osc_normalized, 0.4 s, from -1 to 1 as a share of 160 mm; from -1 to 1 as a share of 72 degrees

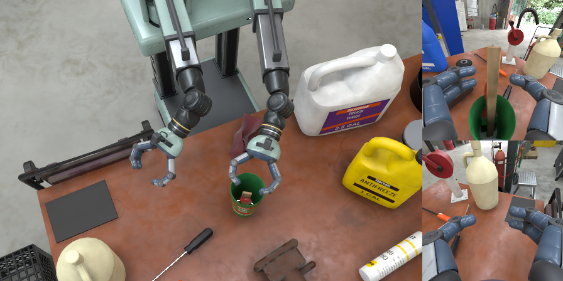R 644 -437 241, 38 -79 -47, -91 -42 -3, 52, tips 0 -35 132, 12 33 133, -12 34 133. L 790 -193 255, 70 -68 -24, -69 -72 4, 53, tips 0 36 132, 12 -34 133, -12 -34 134. Camera 1124 -434 1362, -41 16 -90, 38 93 0

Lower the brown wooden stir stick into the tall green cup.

[0.000, 0.000, 0.000, 0.000, 0.000, 0.000, 0.18, 0.000, 0.000, 0.000, 0.000, 0.000, 0.000, 0.000, 0.000, 0.000, -0.255, 0.252, 0.268, 0.000, 0.000, 0.000, 0.15, 0.000, 0.000, 0.000, 0.000, 0.000, 0.000, 0.000, 0.000, 0.000]
